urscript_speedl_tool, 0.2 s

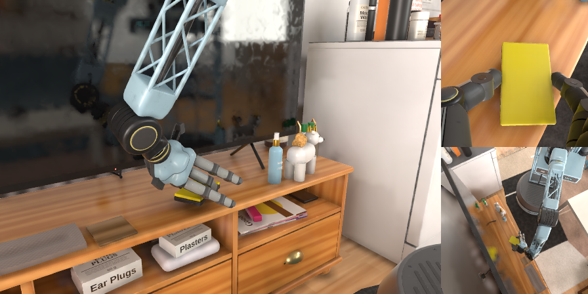R -78 343 780, 32 72 62, 90 -2 -44, 67, tips 0 -29 175, 30 127 155, 0 62 179, -30 127 155. Camera 391, 0 29 96, 100 0 0

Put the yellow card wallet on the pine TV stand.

speedl(in_tool([-0.056, -0.035, -0.014, 0.00, 0.00, 0.00]), a=5)
rq_move(167)
set_thumb([0.000, 0.000, 0.000])
set_index([0.000, 0.000, 0.000])
set_middle([0.000, 0.000, 0.000])
set_ring([0.000, 0.000, 0.000])
